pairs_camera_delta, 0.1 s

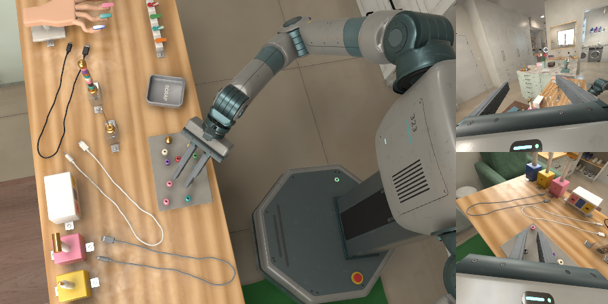R -124 73 1266, -51 75 42, -79 -60 12, 27. L -97 316 766, -70 -68 23, 71 -64 28, 128. Base. Camera 2115, 9 -31 -95

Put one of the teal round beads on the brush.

R: position x=+22 y=+29 z=+15 rotation rx=+0.0 ry=-1.1 rz=-3.9 | L: position x=+0 y=+0 z=+0 rotation rx=+0.0 ry=-0.1 rz=+0.0 | base forward=+0 left=+0 turn_left=+0.0
